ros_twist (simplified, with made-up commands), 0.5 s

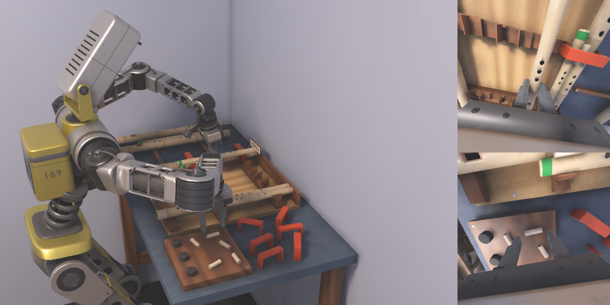R 338 -251 66, 0 0 -100, 100 -1 0, 52. L 501 72 108, 17 -1 -99, 10 99 0, 19. Base. Camera -226 -1457 988, 41 79 -45, 89 -46 0

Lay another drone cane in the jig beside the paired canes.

right_twist: {linear: {x: 0.000, y: 0.000, z: 0.000}, angular: {x: 0.00, y: 0.00, z: 0.00}}
right_gripper: {position: 0.052}
left_twist: {linear: {x: 0.024, y: -0.216, z: -0.020}, angular: {x: 0.00, y: 0.00, z: 0.00}}
left_gripper: {position: 0.011}
cmd_vel: {linear: {x: 0.000, y: 0.000}, angular: {z: 0.000}}
